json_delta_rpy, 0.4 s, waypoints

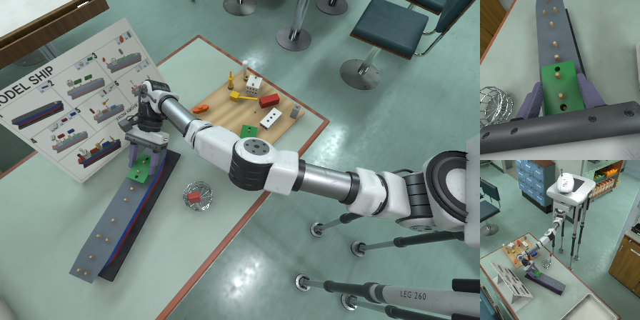R 917 112 951, -3 77 -64, 100 3 -1, 56. Base. Camera 556 268 1625, 13 -40 -91, -92 -38 3

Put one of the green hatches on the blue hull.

{"arm": {"position": {"x": 0.2, "y": -0.3, "z": -10.2}, "rotation": {"roll": 0.1, "pitch": -0.1, "yaw": -0.4}, "grip": 0.40}, "base": {"forward": -0.5, "left": 0.2, "turn_left": 0.0}}
